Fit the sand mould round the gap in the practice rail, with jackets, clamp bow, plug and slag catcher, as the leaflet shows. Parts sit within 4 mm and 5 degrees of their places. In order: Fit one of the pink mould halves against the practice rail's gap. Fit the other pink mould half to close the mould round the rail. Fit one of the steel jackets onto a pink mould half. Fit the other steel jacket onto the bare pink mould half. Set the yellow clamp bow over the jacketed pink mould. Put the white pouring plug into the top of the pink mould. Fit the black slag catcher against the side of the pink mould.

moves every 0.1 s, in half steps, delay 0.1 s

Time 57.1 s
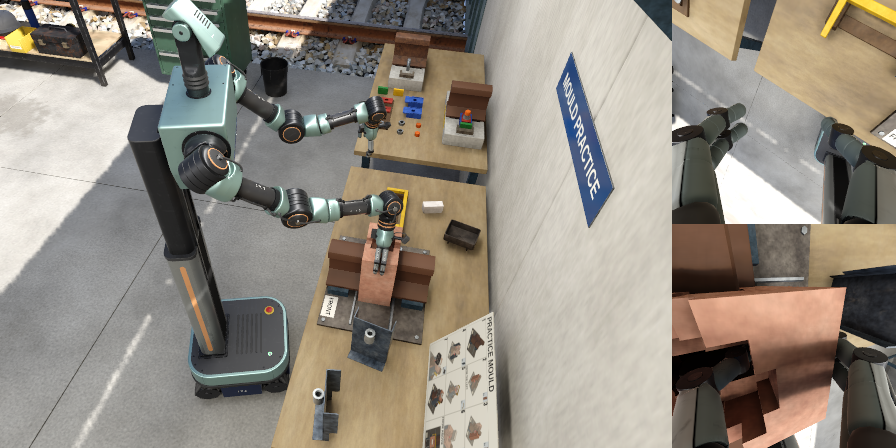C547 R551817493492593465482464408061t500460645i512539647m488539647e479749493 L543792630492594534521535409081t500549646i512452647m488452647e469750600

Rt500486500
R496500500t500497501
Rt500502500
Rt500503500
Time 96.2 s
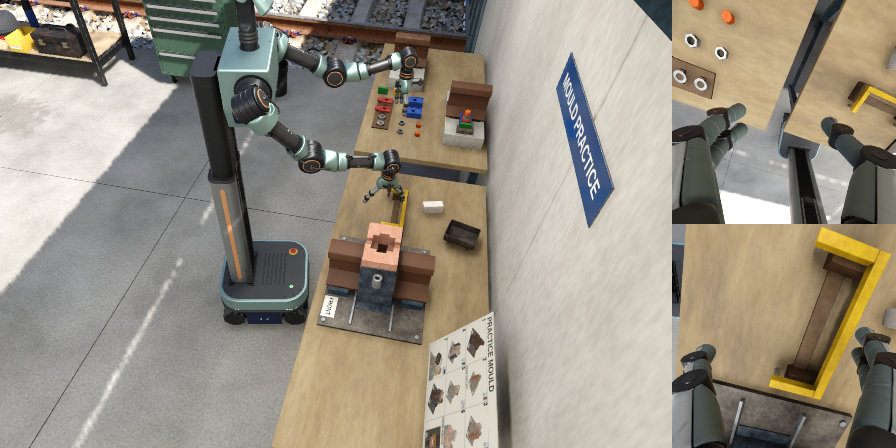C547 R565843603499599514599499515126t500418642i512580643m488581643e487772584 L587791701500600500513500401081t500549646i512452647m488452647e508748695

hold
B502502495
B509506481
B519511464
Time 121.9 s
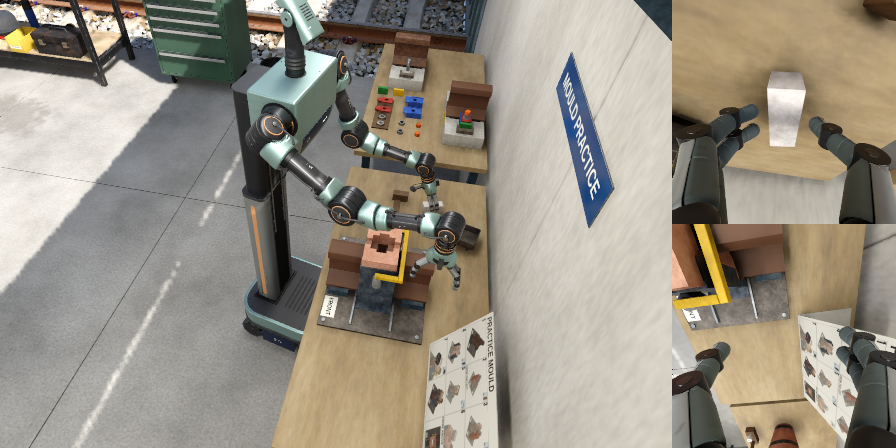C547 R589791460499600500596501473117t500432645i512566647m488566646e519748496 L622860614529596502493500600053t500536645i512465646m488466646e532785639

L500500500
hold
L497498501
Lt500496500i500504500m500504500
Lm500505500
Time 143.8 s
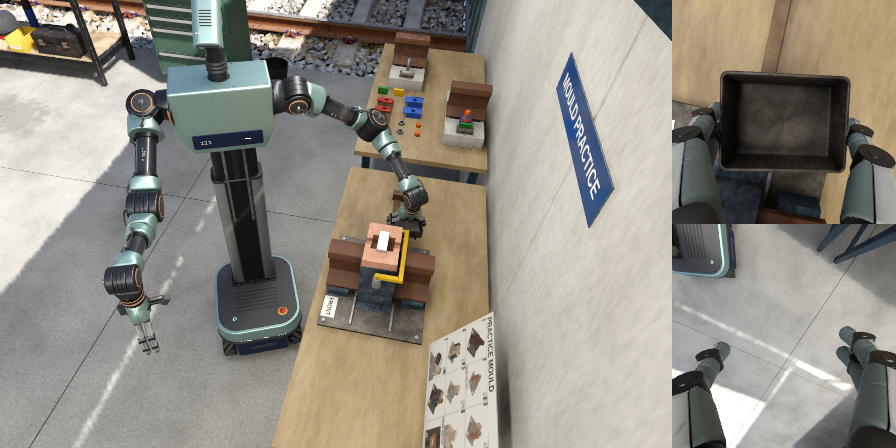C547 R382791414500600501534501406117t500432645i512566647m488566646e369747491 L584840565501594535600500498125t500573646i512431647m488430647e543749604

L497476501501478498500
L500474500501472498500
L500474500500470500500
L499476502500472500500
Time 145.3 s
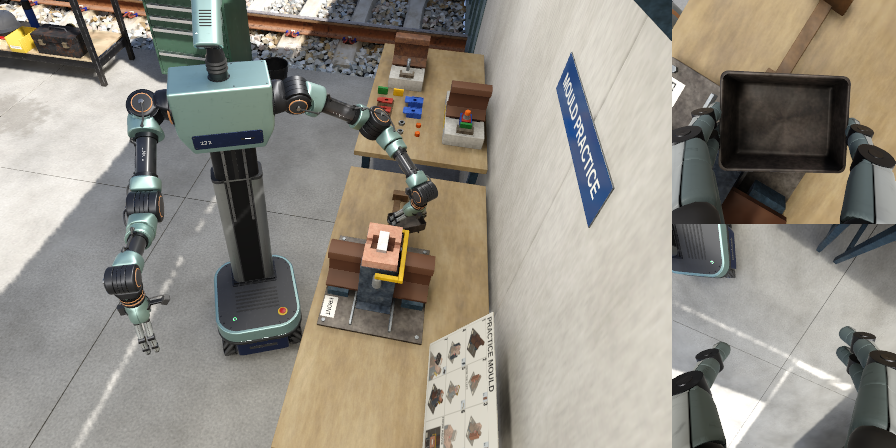C547 R381791414500600501534501406117t500432645i512566647m488566646e368747491 L584834565489594534595500531125t500573646i512431647m488430647e545746603

hold
hold
R495494504 L496486502
R495482504e501478498 L496472502e501482498
R494464501e501458498 L497456501e499466497
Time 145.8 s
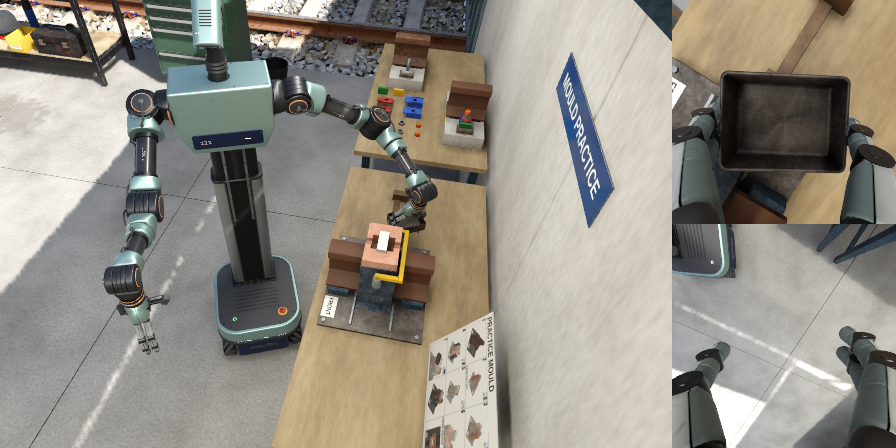C547 R381791414500600501534501406117t500432645i512566647m488566646e368748491 L584834565489594534595500531125t500573646i512431647m488430647e546745603

R494452501e502450497 L497444501e502454497
R495450504e502454497 L494442501e504450500
R495450504e502454497 L494442501e504452500
R495462504e501456498 L497454501e499464497
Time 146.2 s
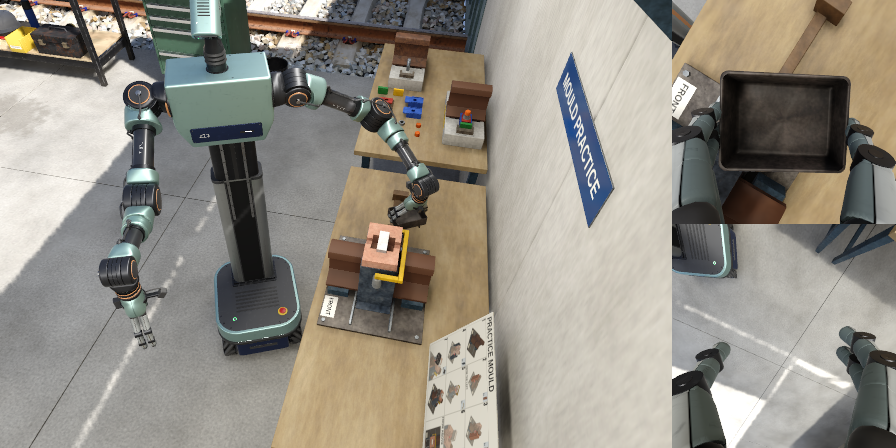C547 R381780414500600501534501406117t500432645i512566647m488566646e368737491 L584823565490594534595500531125t500573646i512431647m488431647e546733603

R496478502e502462501 L497468501e493480493
hold
hold
hold
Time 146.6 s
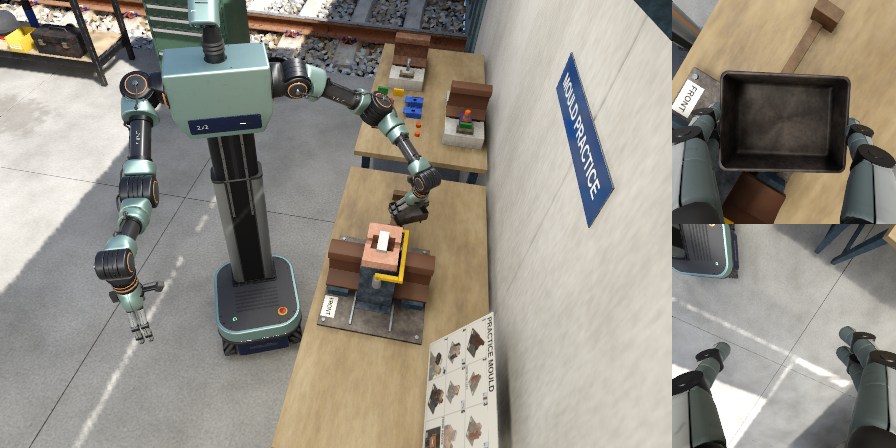C547 R381777414500600501534501406117t500432645i512566647m488566646e368733491 L584819565489594534595500531125t500573646i512431647m488431647e545731603

hold
hold
L506468494500494500500
L516442486500490500500
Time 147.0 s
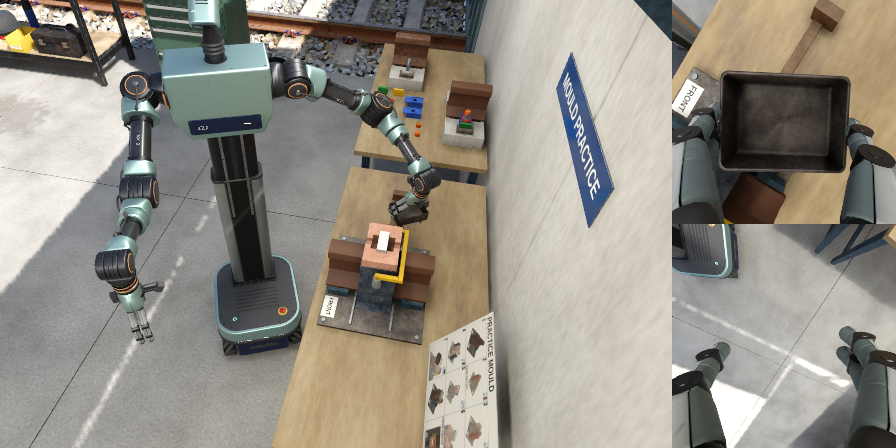C547 R381777414500600501534501406117t500432645i512566647m488566646e368733491 L584819565489594534595500531125t500573646i512431647m488430647e546730602

L525418475501486498500
L527406467501482498500
L521398459500478500500
L505400454500476500500
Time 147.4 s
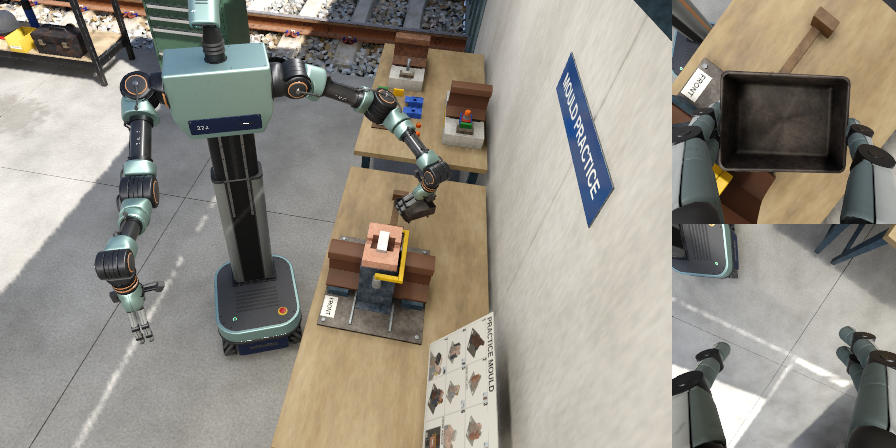C547 R381776414500600501534501406117t500432645i512566647m488566646e368733491 L590806560486593533592499540125t500573646i512431647m488431647e549725599

L479416450500476500500
L456432445501476498500
L434450443501478498500t500457505i500538504
L418460442500478500500
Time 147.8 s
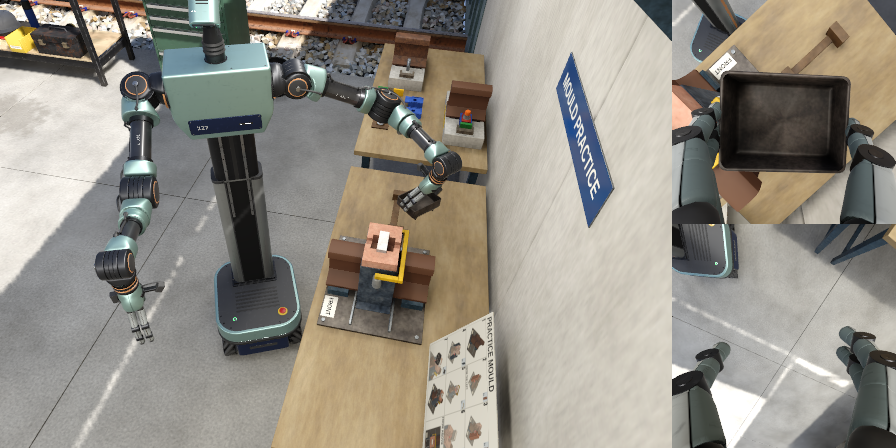C547 R381777414500600501534501406117t500432645i512566647m488566646e368733491 L587789548481593530583499556125t500573646i512431647m488431647e551722594

L410470447499480502500
L406474451499480502500
L400476457500478500500
R495496504 L402476465500478500500
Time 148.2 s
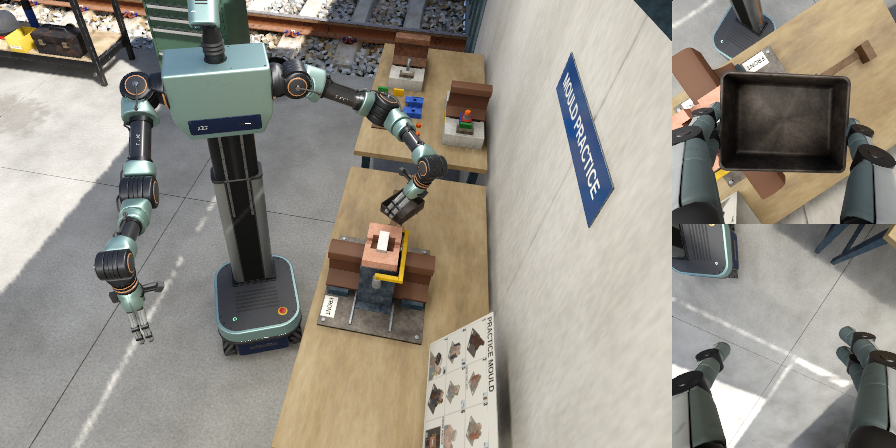C547 R381777414500600501534501406117t500432645i512566647m488566646e368733491 L567784534476593526571499570125t500573646i512431647m488431647e550726593

L397476469499476502500
L396476474499474502500
L394478477499472502500
L396482478499470502500
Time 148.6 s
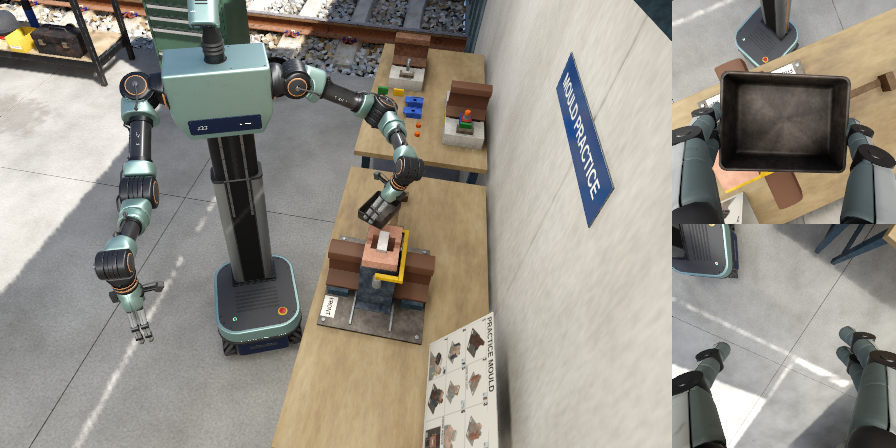C547 R381776414500600501534501406117t500432645i512566647m488566646e368733491 L545780527472593522557498582125t500573646i512431647m488431647e548729594

L403494478501470503500
L414508480502470501500
L438528478500472500500
L464548478499476502500
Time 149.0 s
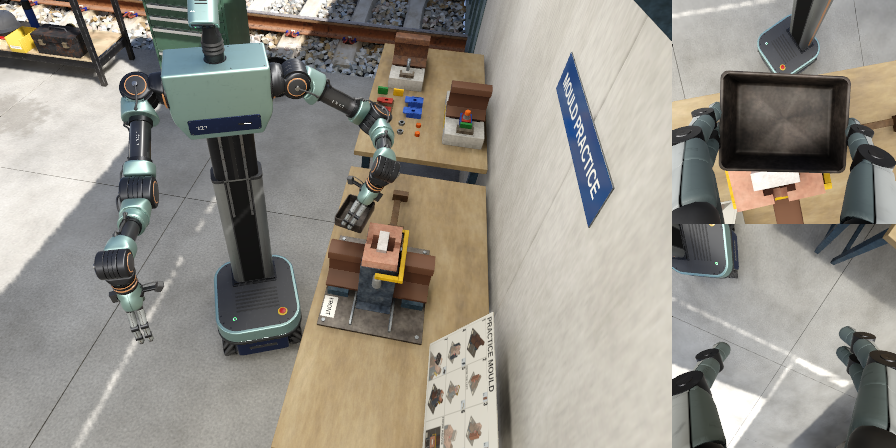C547 R381776414500600501534501406117t500432645i512566647m488566646e368733491 L525782522467593516538498593125t500573646i512431647m488431647e542740592

L487568480499478502500
L504576482500482500500
L510562487500488500500
L508542491500492500500
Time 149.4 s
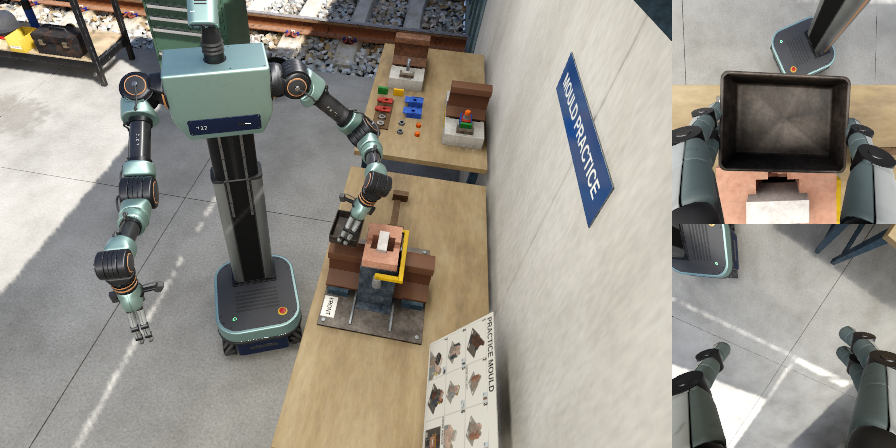C547 R381776414500600501534501406117t500432645i512566647m488566646e368733491 L523796517465593511524498597125t500573646i512431647m488431647e534749590

L505516496498496499500
hold
hold
hold
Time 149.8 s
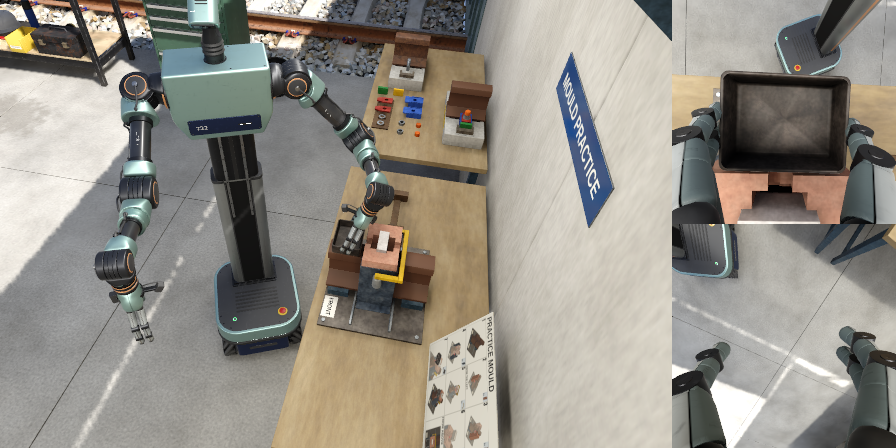C547 R381776414500600501534501406117t500432645i512566647m488566646e368733491 L525803516464593509521498598125t500573646i512431647m488431647e531752589

L501498503
L506506501
L506512501
L502512501
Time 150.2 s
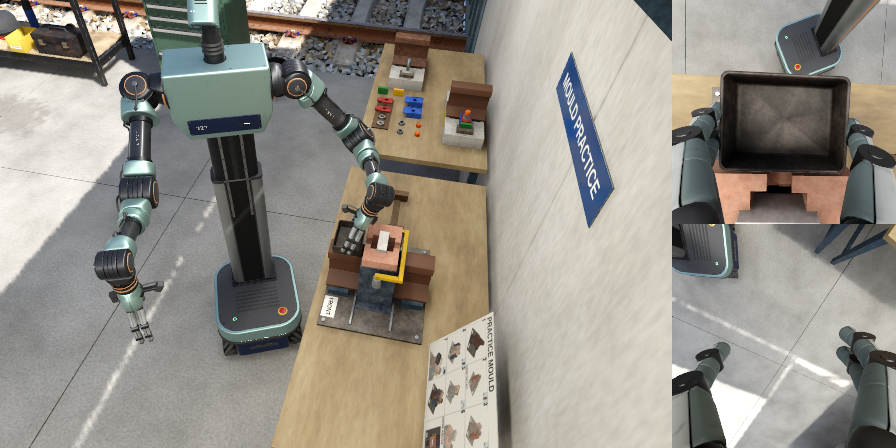C547 R381776414500600501534501406117t500432645i512566647m488566646e368733491 L526805516464593509521498598125t500573646i512431647m488431647e531753589

L499512502
L499510502
L499506502
L497504501
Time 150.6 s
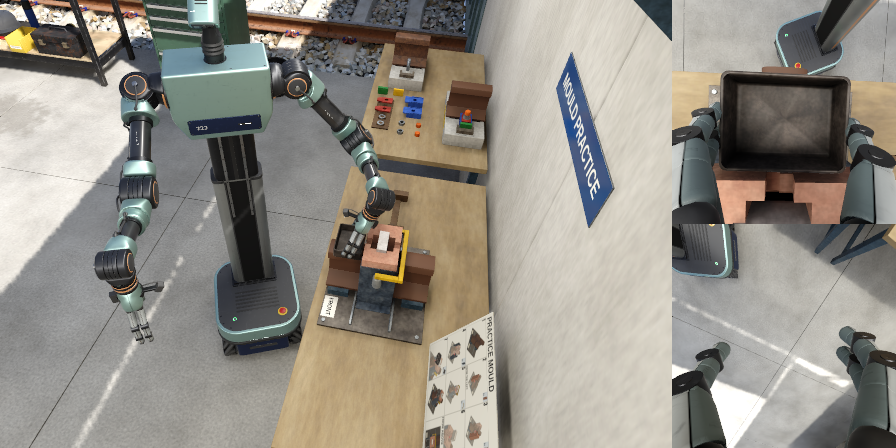C547 R381776414500600501534501406117t500432645i512566647m488566646e368733491 L526810516464593509521498598125t500573646i512431647m488431647e528755588

L496502502
L498500503
hold
hold
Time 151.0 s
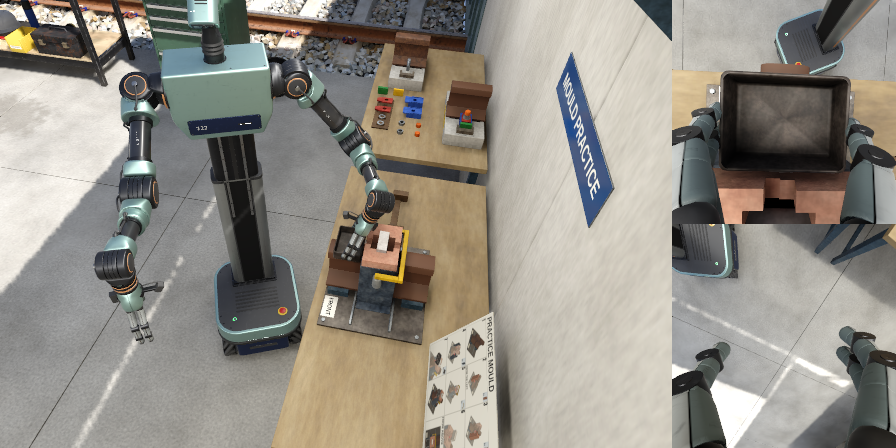C547 R381776414500600501534501406117t500432645i512566647m488566646e368733491 L526812516464593509521498598125t500573646i512431647m488431647e528756588

Lt500458505i500539504m500538504
hold
L496496502t500469506i500529505m500528505
Lt500490503i500509502m500509502
L496498502t500501500i500499500m500499500
L496498502500502500500t500501500i500498500m500498500
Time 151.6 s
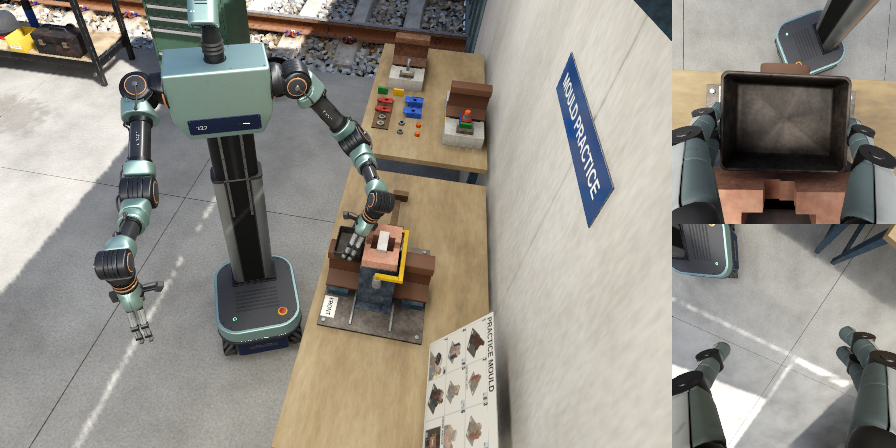C547 R381776414500600501534501406117t500432645i512566647m488566646e368733491 L526812516464593509521499598126t500574645i512430647m488430647e528756588

Lt500502499i500497500m500497500
L499498502500500500500t500502499i500496499m500496499
L498492503t500508495i500491495m500490495
L493468503t500509495
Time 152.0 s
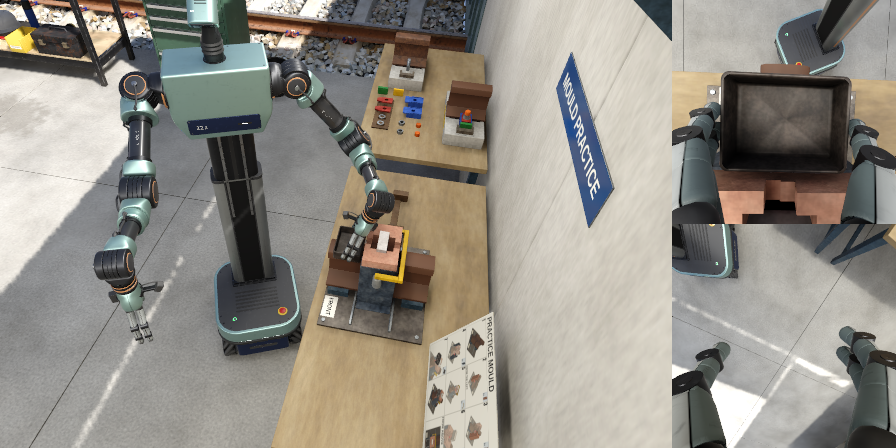C547 R381776414500600501534501406117t500432645i512566647m488566646e369733491 L526812516464593509521499598126t500579643i512425646m488424646e528755588

L485440505t500505497i500493496m500494496
L477418507
L469404509t500499501
L455402512m500499500
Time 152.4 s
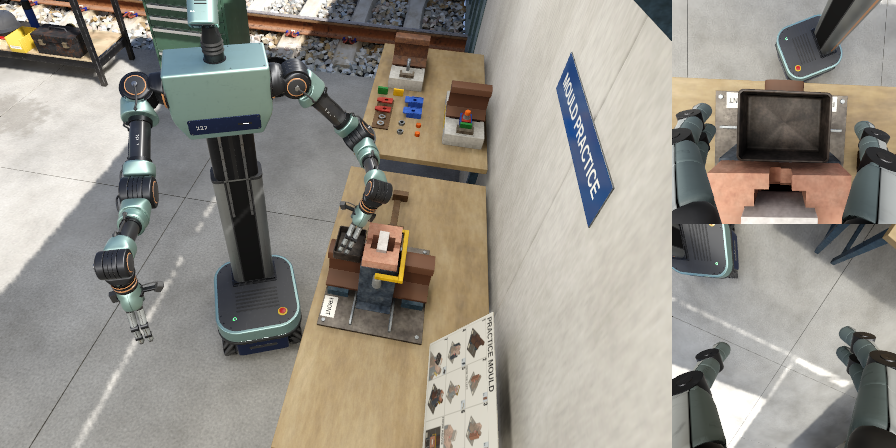C547 R381776414500600501534501406117t500432645i512566647m488566646e369733491 L522796516465593509521499598126t500584640i512418642m488419642e534750590

L448410512
L455430512
L466448510
L481472507
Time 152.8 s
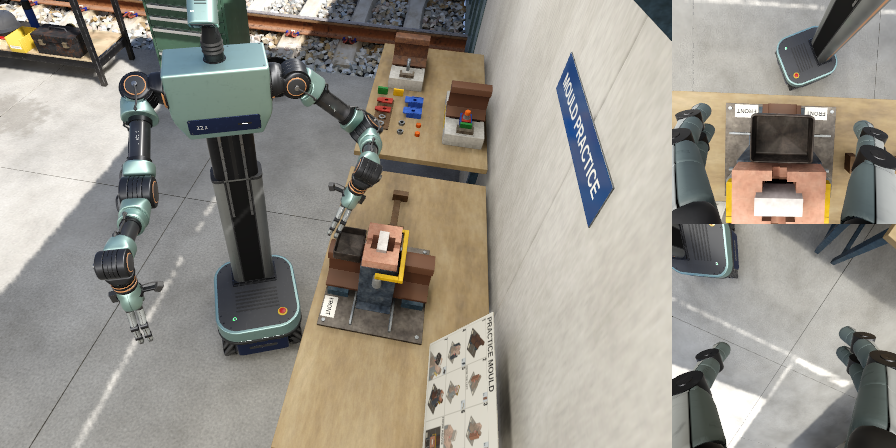C547 R381776414500600501534501406117t500432645i512566647m488566646e369733491 L513781518465593509521499598126t500583641i512418642m488418642e538745591

hold
hold
hold
hold
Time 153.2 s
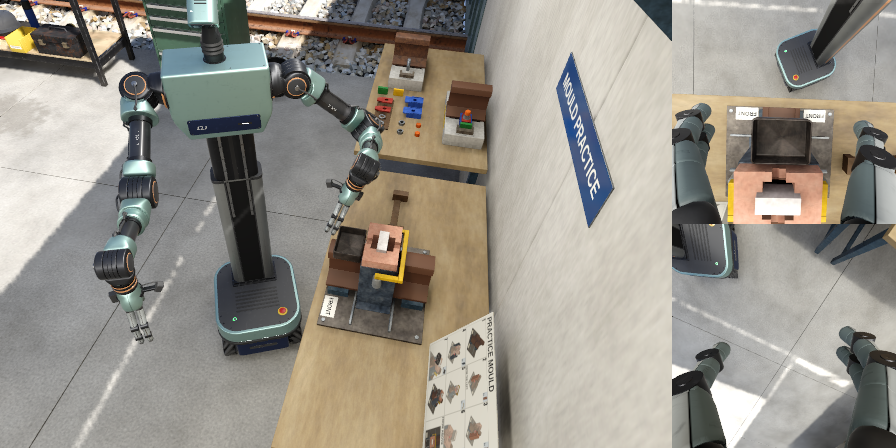C547 R381776414500600501534501406117t500432645i512566647m488566646e369733491 L512779519464593509521499598126t500583641i512418642m488418642e539744591

hold
L499498502
hold
hold
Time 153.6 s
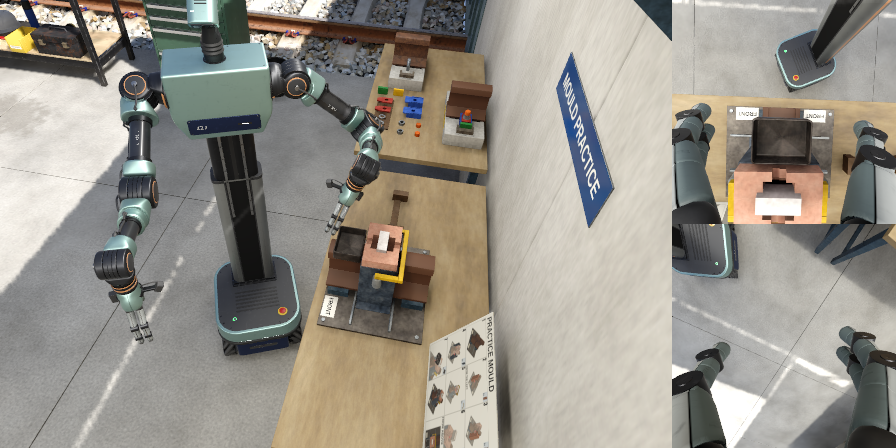C547 R381776414500600501534501406117t500432645i512566647m488566646e369733491 L512779518464593509521499598126t500583641i512418642m488418642e539744591

hold
L499498502
hold
hold
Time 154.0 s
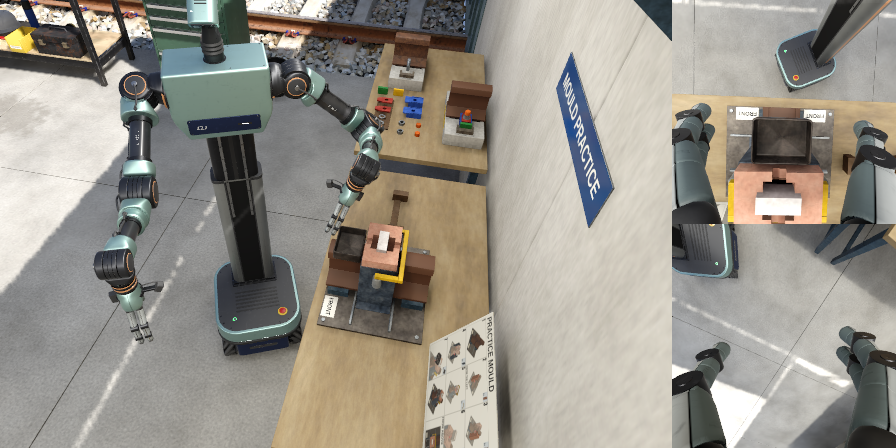C547 R381776414500600501534501406117t500432645i512566647m488566646e369733491 L512779518464593509521499598126t500583641i512418642m488418642e539744591

done
